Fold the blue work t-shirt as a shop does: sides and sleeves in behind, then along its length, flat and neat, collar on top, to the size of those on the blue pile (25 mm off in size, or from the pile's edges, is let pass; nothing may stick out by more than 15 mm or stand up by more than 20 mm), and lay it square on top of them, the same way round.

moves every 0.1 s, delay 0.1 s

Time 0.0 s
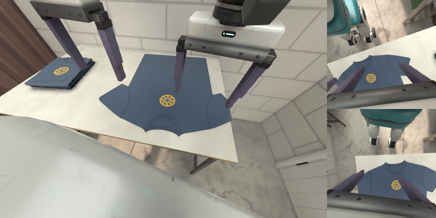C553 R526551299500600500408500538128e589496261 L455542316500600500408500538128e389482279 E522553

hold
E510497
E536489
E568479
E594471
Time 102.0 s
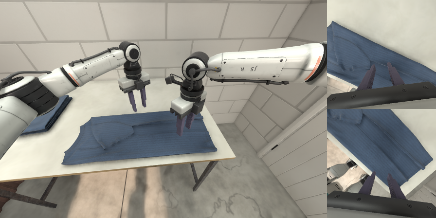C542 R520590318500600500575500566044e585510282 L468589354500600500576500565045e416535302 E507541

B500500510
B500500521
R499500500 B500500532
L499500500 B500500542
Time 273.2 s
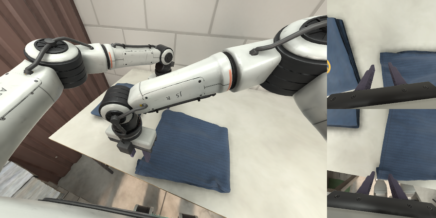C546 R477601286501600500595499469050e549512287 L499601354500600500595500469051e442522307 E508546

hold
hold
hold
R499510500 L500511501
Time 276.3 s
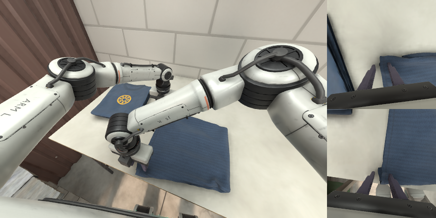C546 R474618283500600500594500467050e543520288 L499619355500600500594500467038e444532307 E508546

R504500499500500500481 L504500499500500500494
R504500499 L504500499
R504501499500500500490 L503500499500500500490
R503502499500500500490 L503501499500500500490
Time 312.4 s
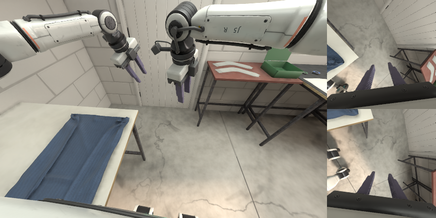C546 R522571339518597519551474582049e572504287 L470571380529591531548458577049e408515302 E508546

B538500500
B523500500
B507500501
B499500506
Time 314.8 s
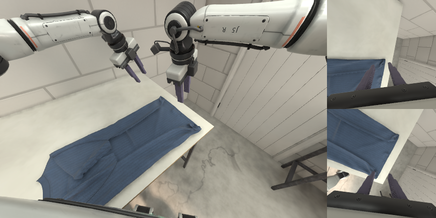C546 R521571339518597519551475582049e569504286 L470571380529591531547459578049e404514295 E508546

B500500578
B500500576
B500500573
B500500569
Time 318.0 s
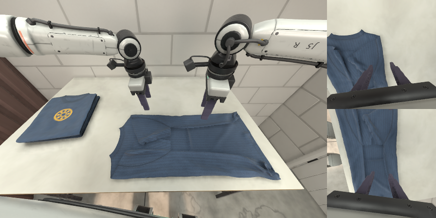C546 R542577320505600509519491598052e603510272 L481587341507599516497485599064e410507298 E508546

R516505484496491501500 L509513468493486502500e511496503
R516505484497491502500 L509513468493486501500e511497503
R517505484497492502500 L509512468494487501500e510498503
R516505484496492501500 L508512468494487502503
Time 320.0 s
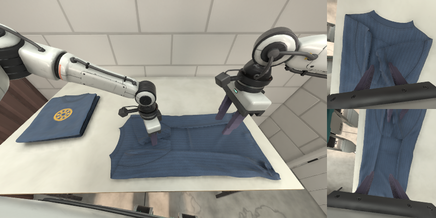C546 R554581307500600500497500600055e615514263 L486616313500600500463500593054e420515303 E508546

L500503500
hold
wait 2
L499500501500500500493
L499500503500500500486
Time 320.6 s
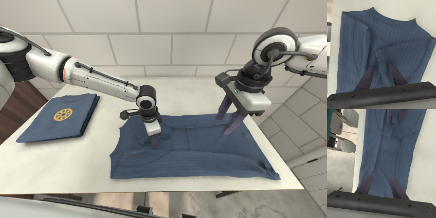C546 R554581307500600500497500600055e615514263 L486618313500600500463500593054e420516303 E508546

L499500504
L499500504500500500479
L498500504
L498500504500500500490
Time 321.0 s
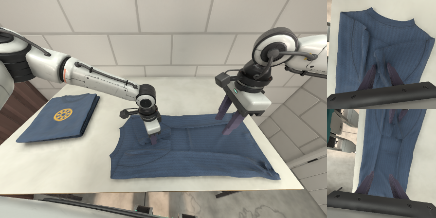C546 R554581307500600500497500600055e615514263 L485618315500600500463500593033e419516303 E508546

L498500504500500500490
L499500503500500500495
L499500503
L498500504500500500492
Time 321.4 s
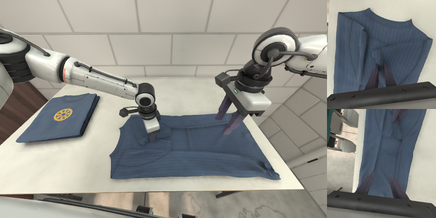C546 R554581307500600500497500600055e615514263 L485618316500600500463500593018e419516303 E508546

L498500504
L499500503
L499500502
hold
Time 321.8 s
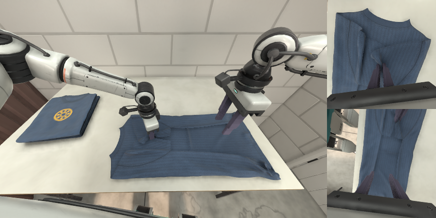C546 R554581307500600500497500600055e615514263 L484618318500600500463500593010e418517303 E508546

hold
L500500500500500500495
L500500500500500500495
L500500500500500500495
hold
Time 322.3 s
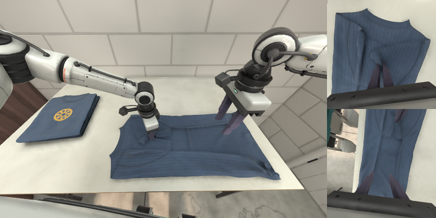C546 R554581307500600500497500600055e615514263 L484618318500600500463500593005e418517303 E508546

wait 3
L501500500500500500490
hold
L500500500
hold
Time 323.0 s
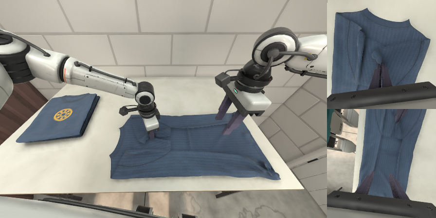C546 R554581307500600500497500600055e615514263 L484618318500600500463500593004e418517303 E508546

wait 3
R496501501 L500493502
R492502501500501500500 L500485505
R488502502500502500500 L499478510500501500500
R485502503 L499474513500502500500
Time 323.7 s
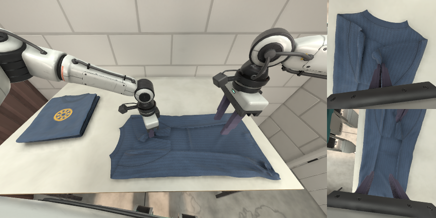C546 R552582308500600500498500600055e613514265 L484614319500600500464500593004e417514302 E508546

R484503503500502501500 L500473515499503500500
R484503502500503501500 L499474518500504501500e502490498
R486503502500503500500 L499475521500504501500e503490498
R487503502500502500500 L499477524500505500500e504493499
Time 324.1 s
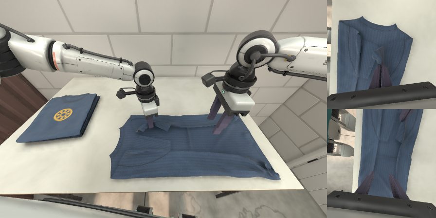C546 R545583309500600500502500600055e608514269 L483602327500600500468500595004e417511301 E508546

R488503503500502500500 L499479526500506500500
R487503503500503500500e490496507 L499480528500505500500
R487504503500503500500 L499485529500505500500
R486503504501502500500 L500490529501505500500
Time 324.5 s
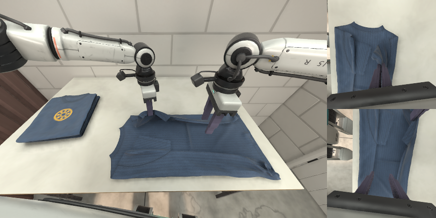C546 R539584310500600500506500600055e604513273 L483593338500600499475501597004e420510302 E508546

R485504504500502500500 L500494529501505500500
R483504503500503500500 L499496530501506500500
R482505504500503500500 L500497531500506500500e519506505
R481505504500502501500 L500498532501505500500e521506505
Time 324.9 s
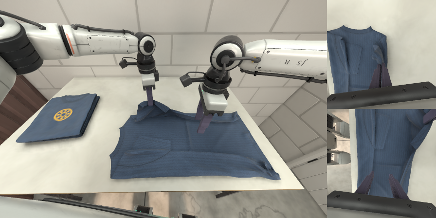C546 R532586311500600500509500600055e598513277 L483590351500600499484501599004e427513304 E508546

R480505504500502501500 L500499533501505500500e524509505
R480504504501503500500 L500499533501505500500
R483504504 L500499528501504500500
R488503503500501500500 L500499520501503500500
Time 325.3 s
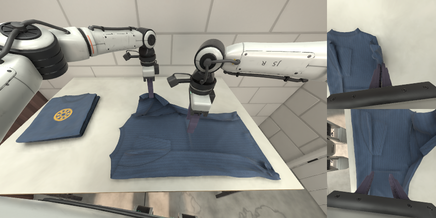C546 R524588313500600500513500599055e591514281 L483589365500600499491501600004e439518306 E508546

R494502501 L500499511
L500500504
R500500500
hold
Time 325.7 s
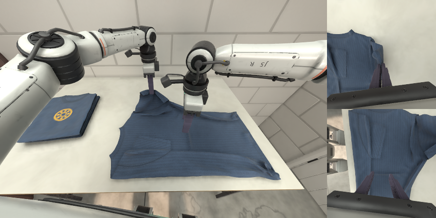C546 R522589314500600500514500599055e589514282 L483589369500600500493500600004e442519306 E508546

hold
hold
hold
hold
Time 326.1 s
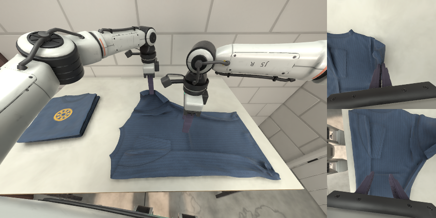C546 R522589314500600500514500599055e589514282 L483589369500600500493500600004e442519306 E508546

hold
hold
hold
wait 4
R491500501500501500500
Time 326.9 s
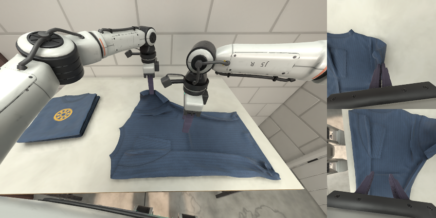C546 R522589314500600500514500599055e589514282 L483589369500600500493500600004e442519306 E508546

R480501501
R470504502500501500500
R465506502
R464508503500501500500
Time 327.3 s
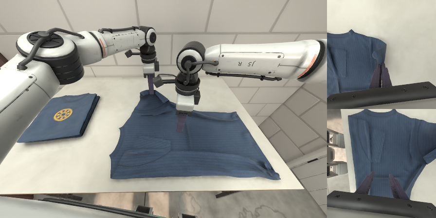C546 R512590315500600500515500599055e579515286 L483589369500600500493500600004e442519306 E508546

R465510503
R468513502501502501500
R471514502501502501497
R474516502
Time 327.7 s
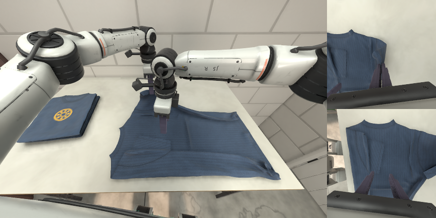C546 R497595315500600500517500598055e566519289 L483589369500600500493500600004e442519306 E508546

R476517502500501500500
R479518502
R483519501501501501500
R486520501501501501500
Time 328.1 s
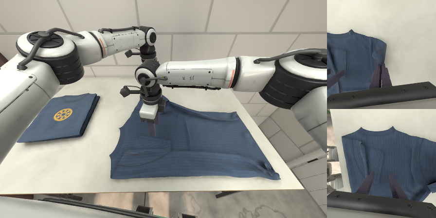C546 R487602316500600500519500598052e556524290 L483589369500600500493500600004e442519306 E508546

R488521501
R491524501500501500500
R493527500
R495524500
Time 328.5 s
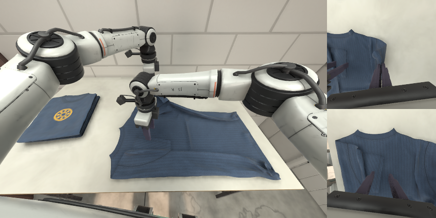C546 R483613317500600500520500598052e551530290 L483589369500600500493500600004e442519306 E508546

R497518500
R499510501
hold
hold
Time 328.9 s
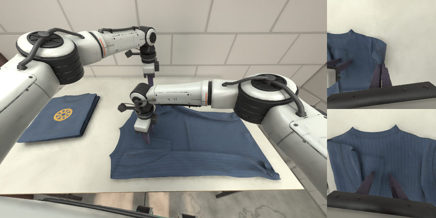C546 R481619317500600500520500598052e549533290 L483589369500600500493500600004e442519306 E508546

hold
R500500498500500500493
R499500496500500500487
R499500496
R499500497500500500480
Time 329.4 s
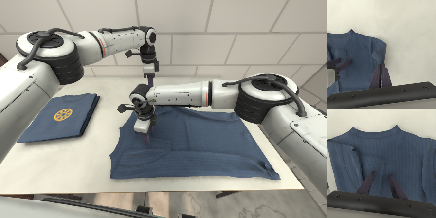C546 R481619315500600500520500598052e550533290 L483589369500600500493500600004e442519306 E508546

R500500497
R500500496500500500492
R499500496
R499500496500500500490
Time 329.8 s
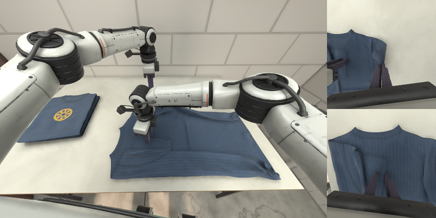C546 R481619314500600500520500598025e550533290 L483589369500600500493500600004e442519306 E508546

R499500496500500500490
R499500496500500500496
R499500496
R499500497e500497500
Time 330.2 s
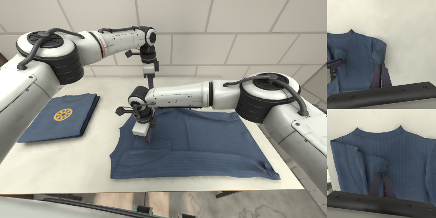C546 R481619312500600500520500598011e550532290 L483589369500600500493500600004e442519306 E508546

Re500497500
R500500499
hold
R500500500500500500494
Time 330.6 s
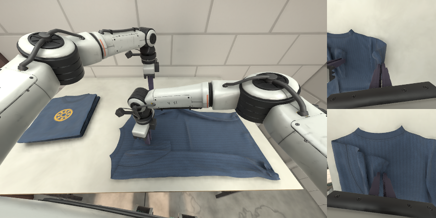C546 R480620312500600500520500598011e550532290 L483590369500600500493500600004e442520306 E508546

R500500500500500500494
R500500500500500500494
hold
hold
hold
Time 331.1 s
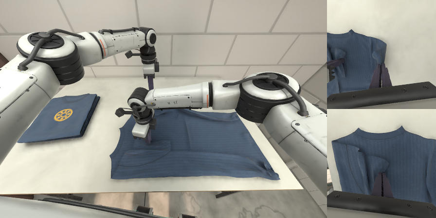C546 R480620312500600500520500598002e550532290 L483590369500600500493500600004e442520306 E508546

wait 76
R500497504501500500500
R500494508503499499500
R500494513505499499500
R499495516506500499500
R499497518506500499500
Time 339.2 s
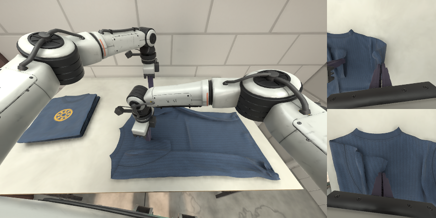C546 R480618316501600505519495598002e549530290 L483590369500600500493500600004e442520306 E508546

R500498518506500498500
R500499520507500498500
R499500520507500499500
R499500521507500499500
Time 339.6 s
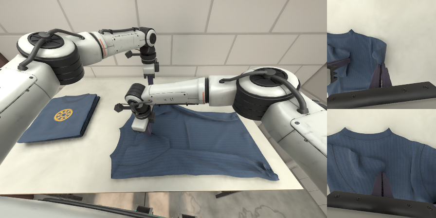C546 R480617324503599515519485597002e546529290 L483590369500600500493500600004e442519306 E508546

R500500521506500499500
R500500517505500499500
R500500512504500500500
R500500506
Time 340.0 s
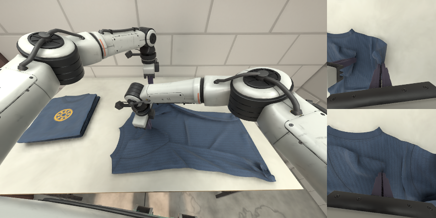C546 R480617332505597523519477595002e544530289 L483590369500600500493500600004e442519306 E508546

R500500503501500500500
hold
hold
hold
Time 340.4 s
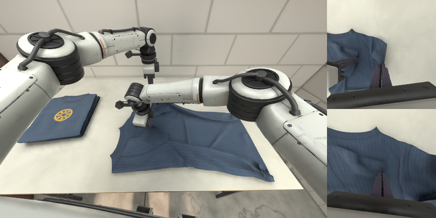C546 R480617333505597524519475595002e543530289 L483590369500600500493500600004e442519306 E508546

hold
R503500502501502500500
R507501505502503499500
R508501506503504499500
R507502506503504499500
R507502506503504499500
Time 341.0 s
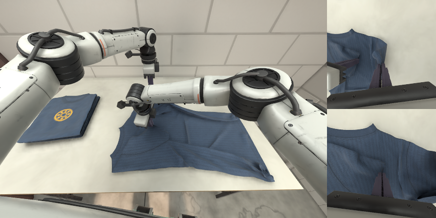C546 R483617335507596527523472593002e544529289 L483590369500600500493500600004e442519306 E508546

R507501506503504499500
hold
hold
R500500500
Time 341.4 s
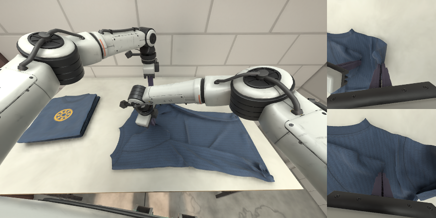C546 R485618337509595530527469591002e544529289 L483590369500600500493500600004e442519306 E508546

hold
R500501500500500500522
hold
R500500500
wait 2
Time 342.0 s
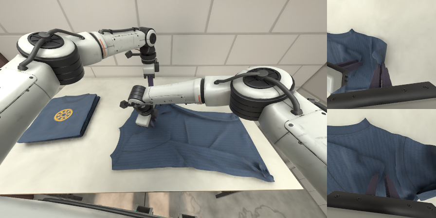C546 R485618337509595530527469591024e544529289 L483590369500600500493500600004e442519306 E508546

hold
R501490501498499501503
R502479502496498501508
R506474501495497501500
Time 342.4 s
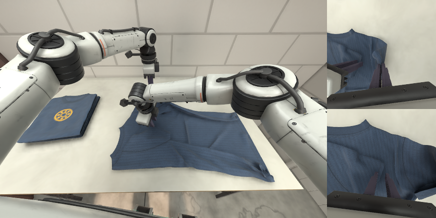C546 R485613338508596527525472593032e546527289 L483590369500600500493500600004e442519306 E508546

R510475498495496501503
R518478493495496502500
R528481489495497501503
R536483485495497501500
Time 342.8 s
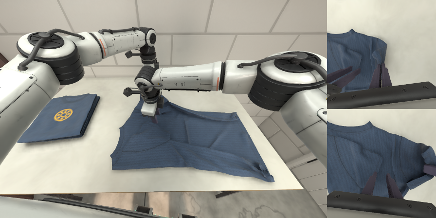C546 R491604336504598521521478595038e553523290 L483590369500600500493500600004e442520306 E508546

R541485483494497501504
R544488481494497501500
R546492479495498500503e546489488
R546494479495498500500
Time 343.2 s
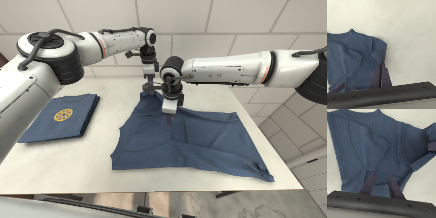C546 R512598327502599514517486598045e578516286 L483590369500600500493500600004e441519306 E508546

R544496481494497500500
R542498483495496500500
R540500483497495500500
R539501483498495500500
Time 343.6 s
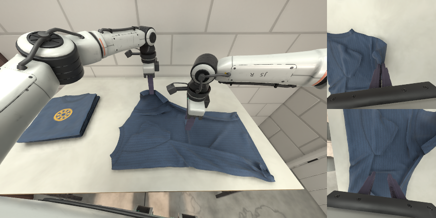C546 R531596319500600508511492599045e596515279 L483589369500600500493500600004e442519306 E508546

R538501483498495499503
R538501483498495499500
R538501484498495499500
R539501484498495500500e528500473
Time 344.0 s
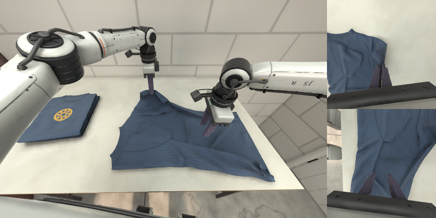C546 R547597311500600506503494600048e610516268 L483589369500600500493500600004e442519306 E508546

R539501483498494500500
R538501483499494500500
R538502483499495499500
R539503483498495499500
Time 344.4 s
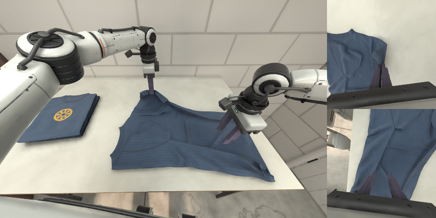C546 R564597304500600504494496600048e622518254 L483589369500600500493500600004e442519306 E508546

R539504483498495499503
R539504483498495500500
R540504483498495500500
R540505483498495499500
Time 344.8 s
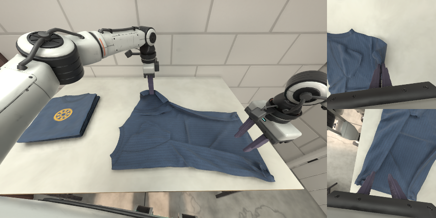C546 R580598297499600502487498599049e629522243 L483589369500600500493500600004e442519306 E508546

R538506483498495499500
R530506486499496499500
R522505490499497499500
R512502495
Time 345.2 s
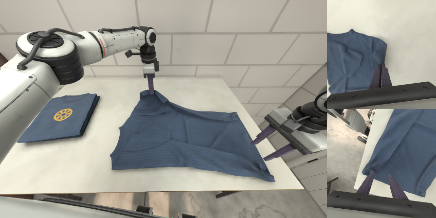C546 R595601290500600500480500598051e634527226 L483589369500600500493500600004e442519306 E508546

hold
R500500500500500500500
hold
hold
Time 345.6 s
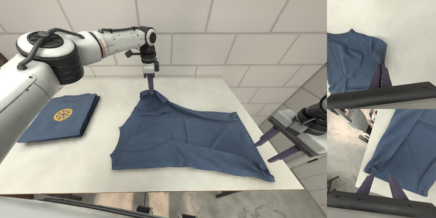C546 R596601290500600500480500598051e635527226 L483589369500600500493500600004e442519306 E508546

R498500500500503500500e499496502
R497501500500507500500
R496503500500511500500
R495507499500514500500
